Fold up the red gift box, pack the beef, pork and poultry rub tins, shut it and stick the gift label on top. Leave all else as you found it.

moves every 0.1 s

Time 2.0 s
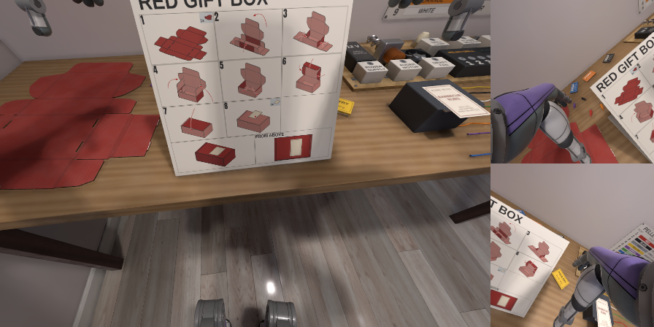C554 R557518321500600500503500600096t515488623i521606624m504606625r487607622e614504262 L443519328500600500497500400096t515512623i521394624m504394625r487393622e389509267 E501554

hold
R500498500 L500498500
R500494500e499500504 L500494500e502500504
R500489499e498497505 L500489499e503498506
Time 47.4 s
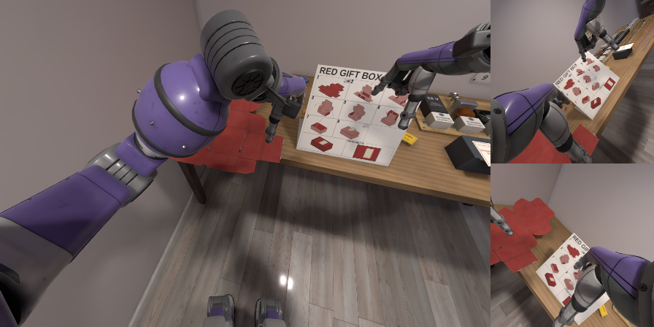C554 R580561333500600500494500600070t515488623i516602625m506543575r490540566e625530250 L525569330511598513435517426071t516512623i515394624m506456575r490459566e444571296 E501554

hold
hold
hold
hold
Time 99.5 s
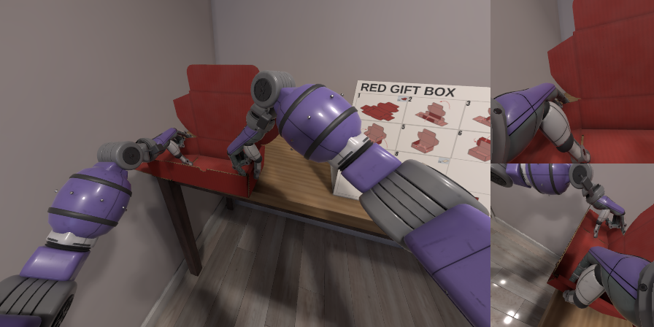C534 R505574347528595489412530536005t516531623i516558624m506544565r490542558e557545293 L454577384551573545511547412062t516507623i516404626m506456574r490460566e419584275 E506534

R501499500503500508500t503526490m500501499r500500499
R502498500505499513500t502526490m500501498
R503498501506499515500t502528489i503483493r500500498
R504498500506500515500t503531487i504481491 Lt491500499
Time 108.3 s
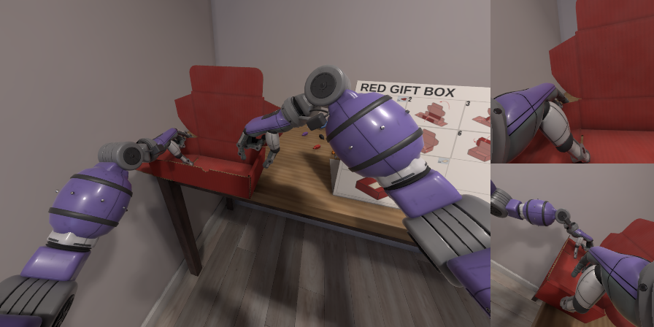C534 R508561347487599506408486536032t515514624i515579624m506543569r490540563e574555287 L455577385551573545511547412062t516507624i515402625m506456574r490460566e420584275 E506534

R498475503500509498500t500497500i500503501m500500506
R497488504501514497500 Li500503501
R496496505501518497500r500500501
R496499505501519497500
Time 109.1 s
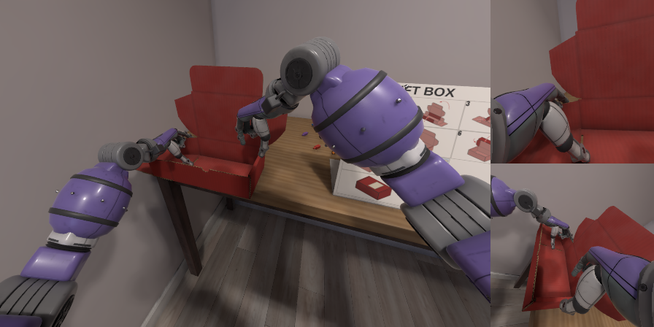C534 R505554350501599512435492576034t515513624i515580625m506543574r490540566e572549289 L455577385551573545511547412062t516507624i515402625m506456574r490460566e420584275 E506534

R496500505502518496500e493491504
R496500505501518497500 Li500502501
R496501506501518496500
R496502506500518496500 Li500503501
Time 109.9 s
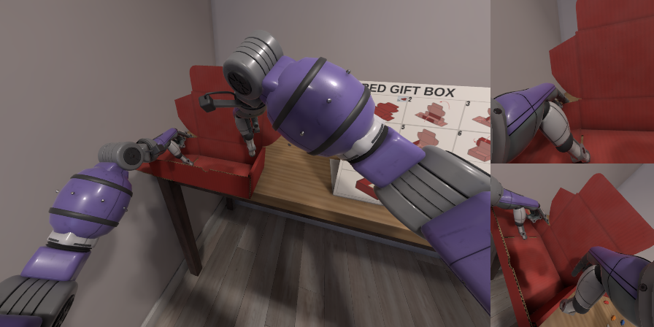C534 R504556354518598507482496598033t515513624i515580625m506543574r490540566e561540293 L455577385551573546511547412063t516507624i515401626m506456574r490460566e420584275 E506534

R498505506498518496500e484480503 Li500502500
R498505505498519496500e479484503
R498504505499519496500e477486502
R498504505499518495500e476484501 Li500502501
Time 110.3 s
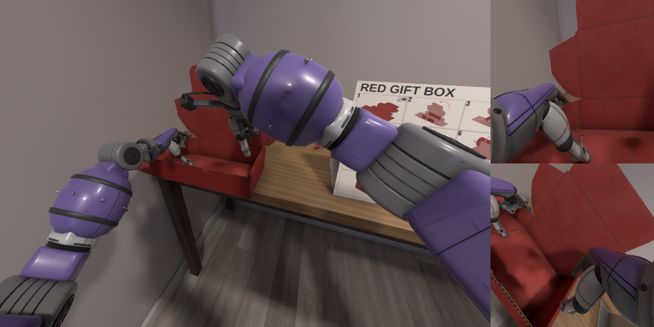C534 R503557355524597499510499599033t515513624i515580625m506543574r490540566e552533294 L455577385551573545511547412062t516507624i516402625m506456574r490460566e420584275 E506534

R499506505498517496500e477485500 L501509503500500501500
R500511505498518496500e476487499 L501507503498500501500i500503501
R501518503499513497500e486493499 L502504504497499501500
R502526501500506498500e500499499 L502502503497499501500
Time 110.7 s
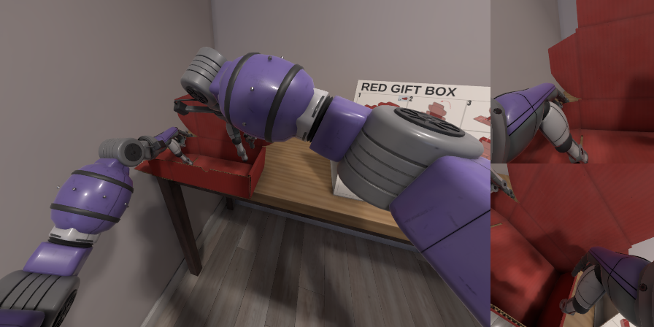C534 R504562356528596491531500595033t515513624i515580625m506543574r490540566e544527294 L455577385551575543512543411062t511506623i516402626m506456574r490460566e420583276 E506534

R504531500e508500500 L502500503497500500500t493500499
R505532499e510500500 L502499503496500500500t497500499i500502500
R510521498500498501500e516502501 L505499498497498500500t501501500
R517509498500496501500e525501500 L508499493499495500500t507505501
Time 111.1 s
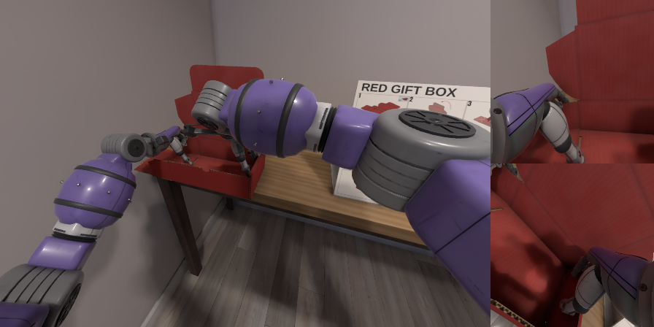C534 R507573355528596492530499595033t515513624i515580625m506543574r490540566e548528294 L457576384550577540514539409061t507507623i516404626m506456574r490460566e421582277 E506534

R523501500500493500500 L512499488500493500500t508506500i500498499
R524499502500491500500 L514500486500491500500t506504500i499494499
R525500503500490500500 L517500484500490500500t503502500i499492498
R528501504499489500500 L520501483500489500500i500493498
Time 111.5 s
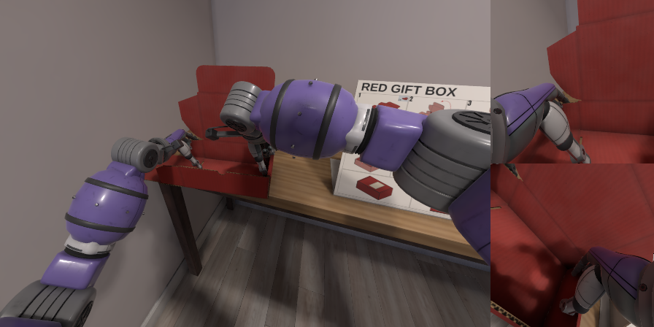C534 R518573356529595496516499599033t516513624i515580625m506543574r490540566e561528293 L463576378544576547526539412070t515513623i515397624m506456574r490460566e426588274 E506534

R529500506499488500500 L522500484500488500500
R529500508500488500500t499500500 L523500484500488500500
R529500509500488501500 L523500485500488500500
R529500510500488501500 L524501486500488501500e526508497
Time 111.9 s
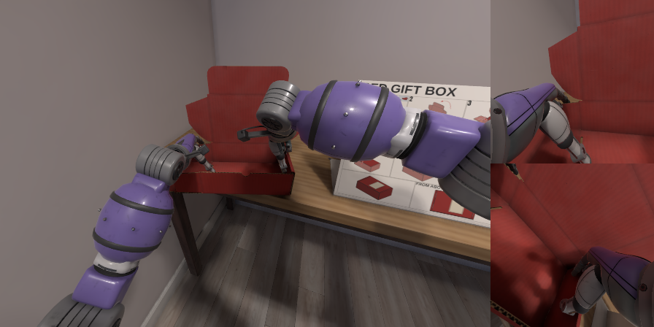C534 R530573360529596500499500600033t515513624i515580625m506543574r490540566e575529289 L472576372536576554541539418072t515512623i515394623m506456574r490460566e437594271 E506534

R529500511500488500500 L525501487500488501500e523504500
R527500512500488500500 L525500488499488500500e518501503
R525501512500489500500 L523500490499489500500e514498506
R523500512500490500500 L522500492500490500500e511496508
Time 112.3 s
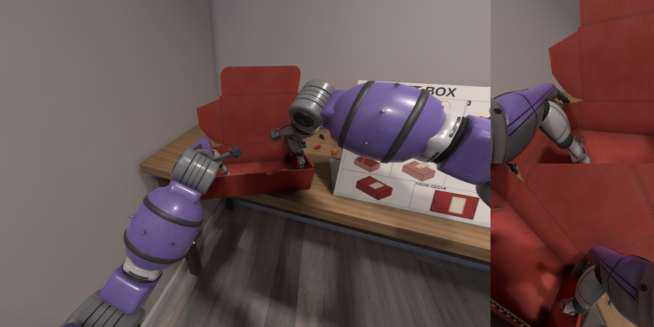C534 R541573365529596505482500598033t515513624i515580625m506543574r490540566e584530285 L482576367526576559555539426072t515512623i515394623m506456574r490460566e445595272 E506534

R519500512500492500500 L519501494500492500500e510495507
R515500510500493500500 L516500495500493500500e510495507
R509500506 L510500497
R504501502501498500500
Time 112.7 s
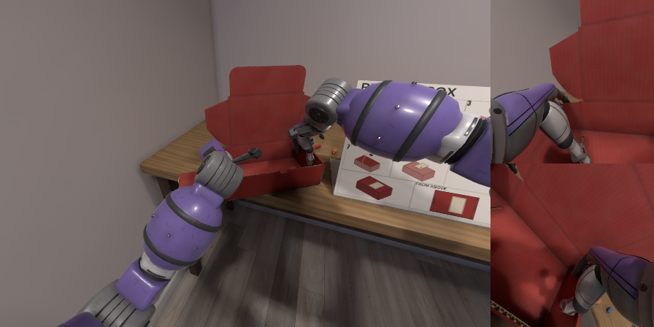C534 R546573369529596508474500597033t515513624i515580625m506543574r490540566e587530284 L487576366521576561561539431072t515512623i515394623m506456574r490460566e449594274 E506534

hold
hold
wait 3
R500500499
hold
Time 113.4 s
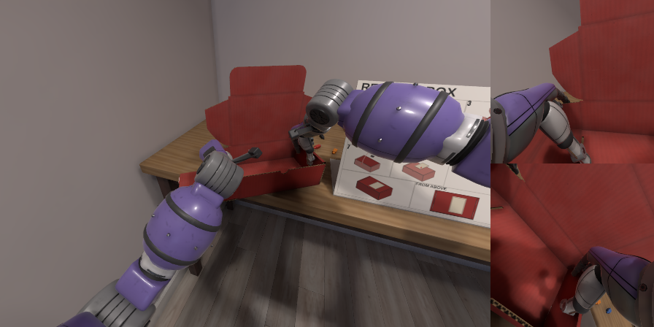C534 R546573369529595509474499596033t515514624i515580625m506543574r490540566e588531284 L487576366521576561560539431072t515512623i515394623m506456574r490460566e449594274 E506534

hold
L500500500500499500500
hold
hold
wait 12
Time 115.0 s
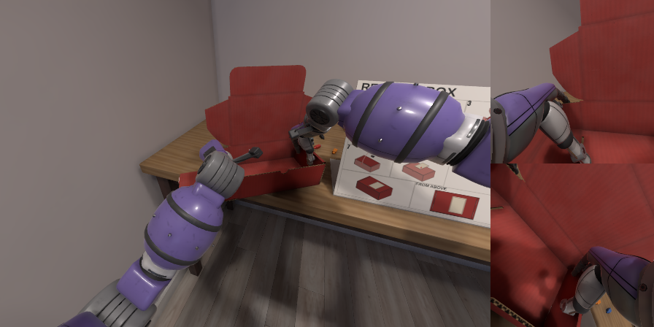C534 R546573369529595509474499596033t515514624i515580625m506543574r490540566e588531284 L487576366520576561561539431072t515512623i515394623m506456574r490460566e449594275 E506534

hold
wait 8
R495503501497495506500 Lt500497501i499510502
R489508502495491512500 Lt500491501i500512502
R488511503494489515500 Lt500489501
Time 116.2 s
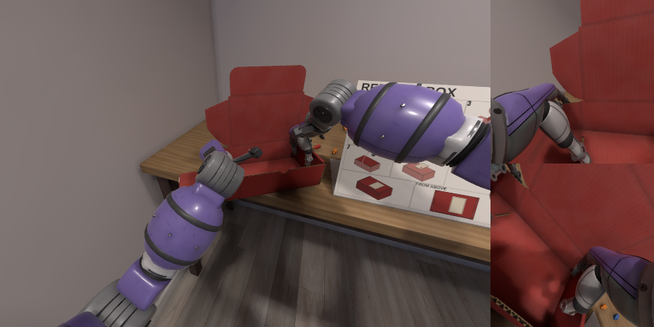C534 R544575369520598507467500594033t515514624i515580625m506543574r490540566e588532284 L487576366520576561561539431064t515509624i515403625m506456574r490460566e449594275 E506534

R488511503494489515500 Lt500494500i500506500
R490513503495490513500 Lt500495500i500499500
R492516502497493509500 L499500500499501501500t500497501i500504501
R495516501499496505500 L495500499496507503500t500491501i500510501m500500498r500500498e483495505
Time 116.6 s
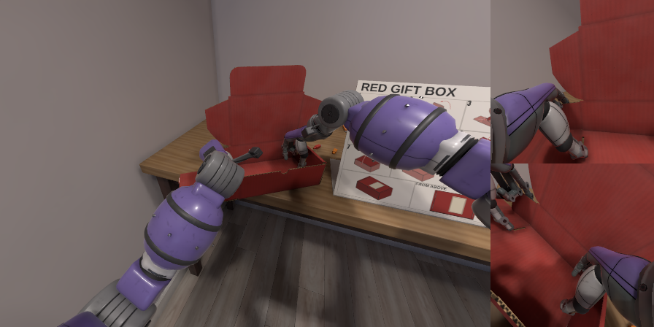C534 R539580370502600501454500589033t515514624i515580625m506543574r490540566e587538284 L487576366520577561560539431054t515500624i515406625m506456574r490460566e449593275 E506534

R498513500 L491499497493513504500t501483500i501519500m500500497r500500497e474491506
R500509500 L489499496491515505500t501476499i501525498m500500497r500500497e474490506
R500509500 L489499497490516505500t500505499i499493499m500500502r500500501
R501509500499500500500 L488500498490516505500i499486500m500500503
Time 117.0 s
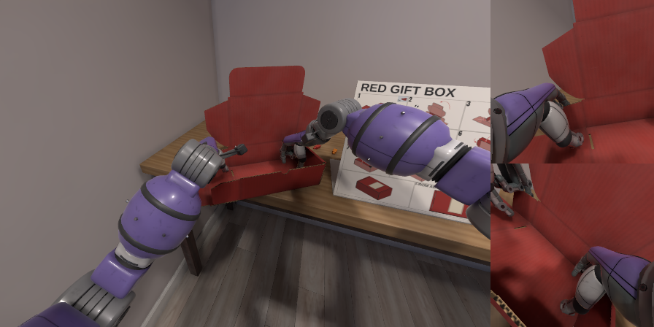C534 R538583370500600501453499588034t515513624i515580625m506543574r490540566e586540284 L483576364526585547542534416028t516482625i516421626m506457571r490460564e439589278 E506534

R501509500 L487500499490516505500i498482499m500500504
Rt500501501 L488498500490516505500i500495500m500499503r500500501
L489497500490516505500i500501500m500499501
L489497500490516505500
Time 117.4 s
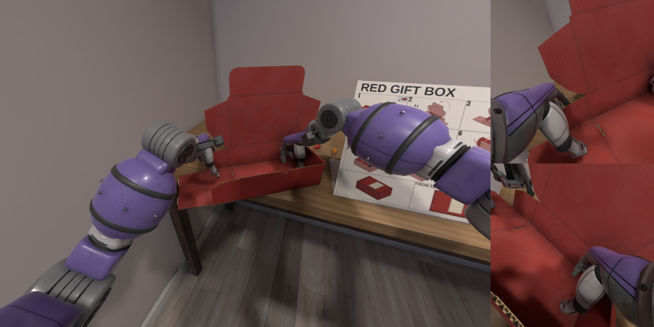C534 R538583370500600500453499588034t515513624i515580625m506543574r490540566e586540284 L478575363527592527518523404051t515498624i515406625m506456575r490460566e431584281 E506534

L490497498490515504500i500502500m500500499
L497497490492509502500e488487506
L505497483494502500500e493493502
Ri500501501 L513497481496498499500
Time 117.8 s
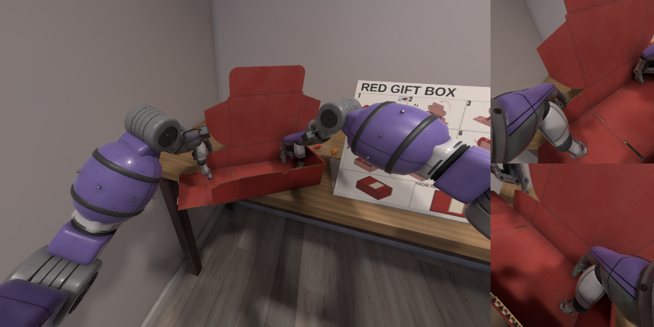C534 R538583370500600500453500588034t515513624i515580625m506543574r490540566e586540284 L477574358527595513505512401051t515498624i515408625m506456574r490460566e426579283 E506534

L518498482497496499500
Rt501501500 L523498485497495499500
L526498489498495499500i501502500
L528499495499497501500
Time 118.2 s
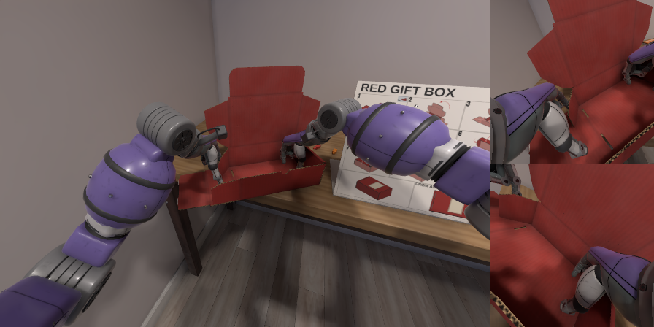C534 R538583370499600501453499588034t515513624i515579626m506543574r490540566e586540284 L485573351528595511512508401051t515498624i514407625m506456574r490460566e432580285 E506534

Ri500502500 L529501499501498503500
L528502505505501508500i502502500
L526504510508504513500
L522505516508505514500
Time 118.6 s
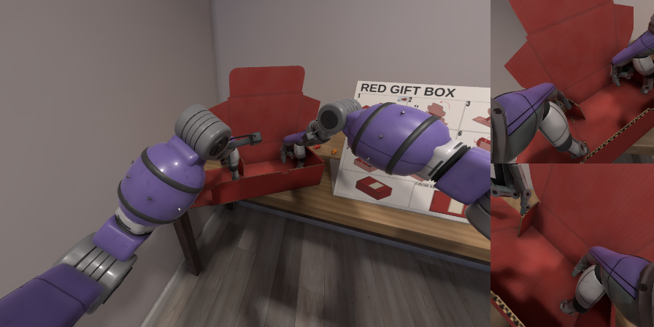C534 R538583370499600501453499588034t515513624i515580626m506543574r490540566e586540284 L496574353517597517510516402050t515498624i515410625m506456574r490460566e440578288 E506534

Rt501502501 L518505521507505513500i501500501
Ri500502499 L513504525506505511500
L508504525505504510500i500498500
Rt501501500 L505503517503503506500i500498500
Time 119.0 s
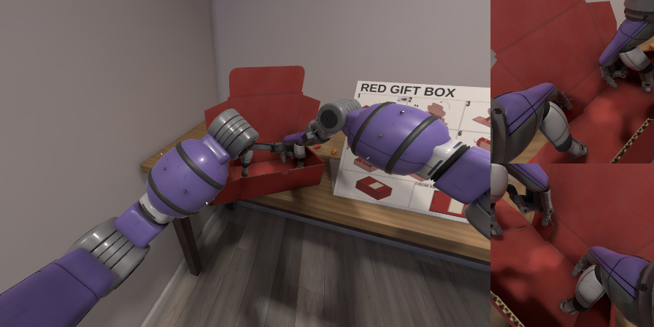C534 R538583370500600500453500588034t515514625i515581625m506543574r490540566e586540285 L502576362501597525499525403049t515498624i516411626m506456574r490460566e445573292 E506534

R501510500i500499500 L501500505501501501500
L498495490499499496500i500495499
L495488480497497492500e493502499
L496478481496497493500i499497499
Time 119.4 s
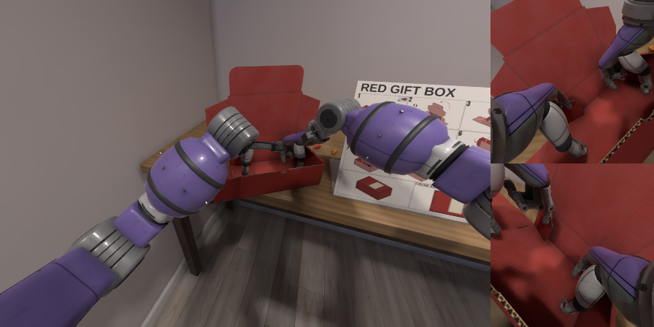C534 R538583370500600500453500588033t515514624i515581625m506543574r490540566e586540285 L501573359505597524501524403051t515498624i516408625m506456574r490460566e444573292 E506534

L497470487497500496500i499498500
Rt502500500i500499501 L498472489498506500500
L498480488498513502500i500501500
L498490488497516504500i500502500
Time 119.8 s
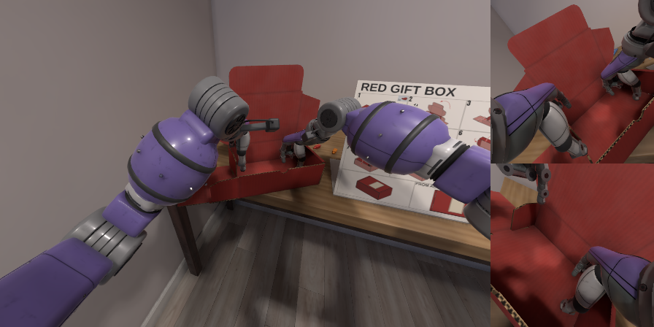C534 R538583370500600500453499588033t515514624i515580626m506543574r490540566e586540285 L500562353508598520494521402051t515498624i515406625m506456574r490460566e443569294 E506534

L498495489498517505500
L498497489498518505500
L498498489498518505500
L498498489498517505500
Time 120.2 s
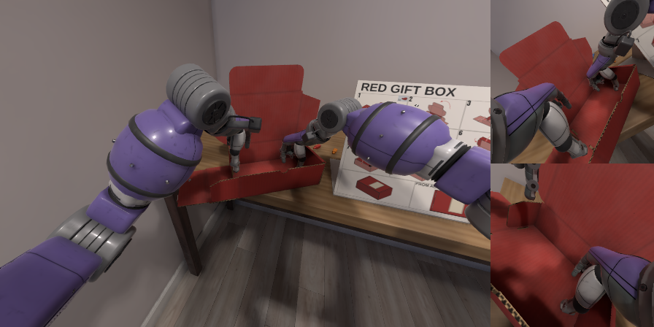C534 R538583370499600501453499588034t515513624i515580626m506543574r490540566e586540284 L499560348506599516467517407051t515498624i515408625m506456574r490460566e439568294 E506534

Rt502500500 L498498488498517505500
L498498488498518505500
Ri501500499 L497498487498518505500
Rt503500501 L497498486498518504500
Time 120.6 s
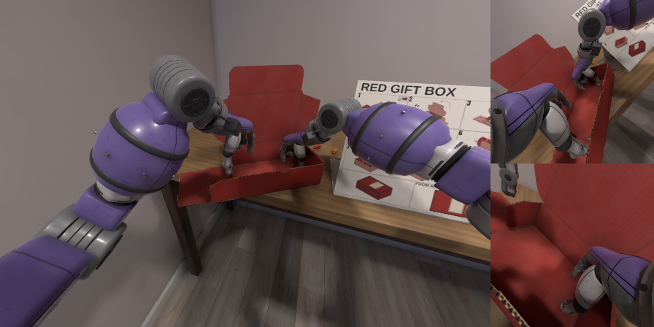C534 R538583370499600501453499588034t515513624i515580626m506543574r490540566e586540284 L498559342502599513443512418051t515498624i515408625m506456574r490460566e435566294 E506534

L497499486498517504500
L497499486498517505500e491493500
Ri499500501 L497498487498516505500e488490501
L498499492499511503500e491492501
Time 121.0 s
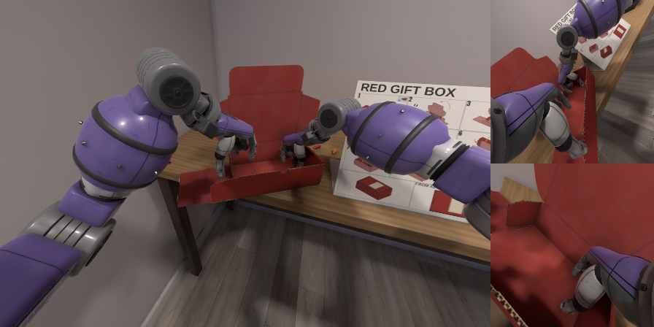C534 R538583370500600500453500588033t515514625i516580625m506543574r490540566e586540285 L497558336498599511424506435051t515498624i515408625m506456574r490460566e431564294 E506534

hold
hold
Ri500501500
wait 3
L500501502
hold
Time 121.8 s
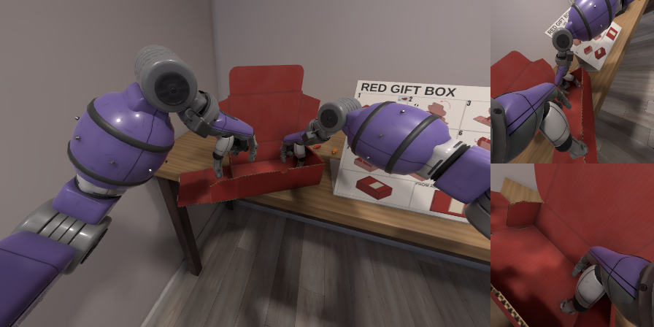C534 R538583370500600500453500588033t515514625i515580626m506543574r490540566e586540284 L497558335498599511422505438051t515498624i515408625m506456574r490460566e431563294 E506534

Rt503499500
hold
Ri500501499
Ri499502499 L500509502499500500500
L500523503497500500500
Ri500500501 L500531504497502500500
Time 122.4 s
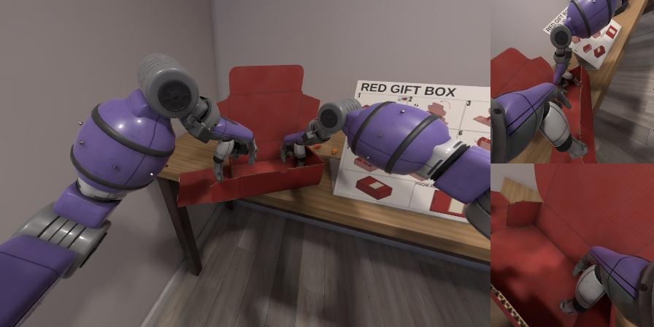C534 R538583370500600500453500588034t515514624i515581625m506543574r490540566e586540285 L496562335498600509422504438051t515498624i515408625m506456574r490460566e430565293 E506534

L500529504498505499500
L500521504498510500500
Rt502499500 L499511504498515500500
Ri501499500 L499503506498518500500
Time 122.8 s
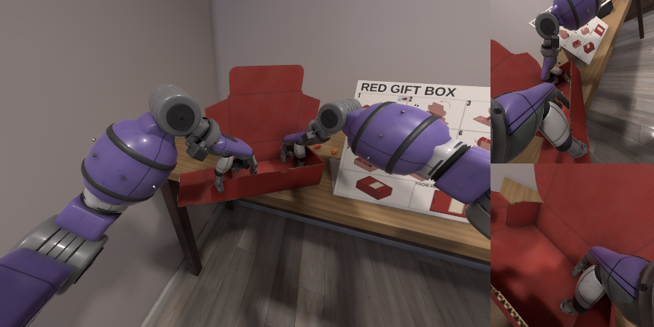C534 R538583370500600501453499588034t515513624i515581626m506543574r490540566e586540284 L496571337499600506414502449051t515498624i515408625m506456574r490460566e428569290 E506534

L499501507498519500500
L500500507498519501500
L501500508499519501500
L502500509500519501500
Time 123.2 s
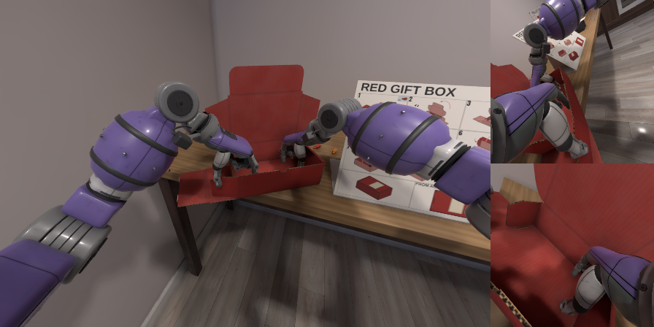C534 R538583370500600501453499588034t515513624i515581625m506543574r490540566e586540284 L496571339499600504403500475051t517498624i515408625m506456574r490460566e431566293 E506534

Ri500498500 L504501510500518500500t498500500
Rt501499501 L507500513500515500500t497500500
L511500517500508501500
Ri501498500 L515500520500500501500
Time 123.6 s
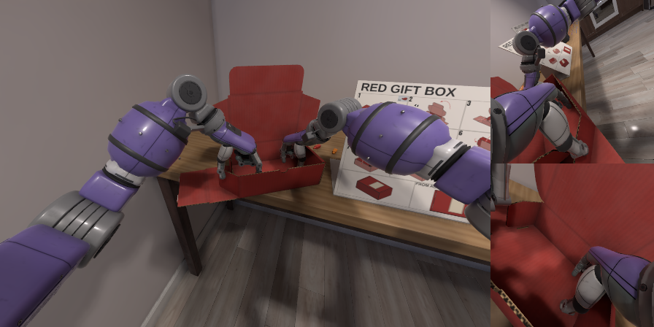C534 R538583370500600501453499588034t515513624i515580625m506543574r490540566e586540284 L499571344499600504400500495051t516498624i515408625m506456574r490460566e437561296 E506534

L518500521500494500500t497500500
L521500519501490499500
L524500514501487499500t497499500
L525500508501485499500
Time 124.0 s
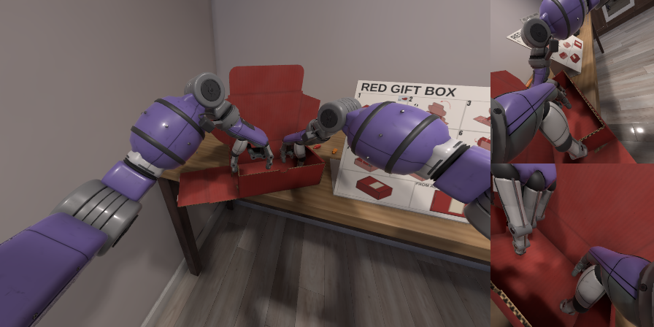C534 R538583370500600500453500588034t515513624i515580625m506543574r490540566e586540284 L508571352499600504402500482052t514500624i515408625m506456574r490460566e444558299 E506534

L524500502500483499500t498498500
L524501496500482500500t500497500
L522502492500481500500t501497501
L517501493501485499500
